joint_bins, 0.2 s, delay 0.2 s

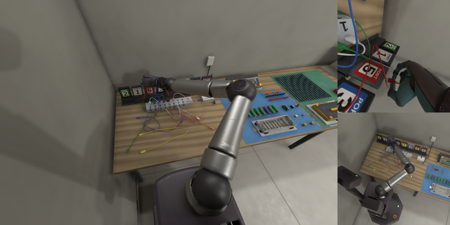R joints 37 72 66 87 -53 -4 -94, 751 134 181, 93 3 -36, -4 100 -3, 2, tips 19 35 106, 22 57 108, 7 46 62, -11 43 56, -22 42 51. Torso joints 683. Base. Camera 17 139 762, 60 -12 -79, -19 -98 0

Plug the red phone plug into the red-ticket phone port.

123 127 126 125 130 127 129 0 128 128 128 128 128 128 128 128 128 128 128 128 128 128 128 128 128 128 128
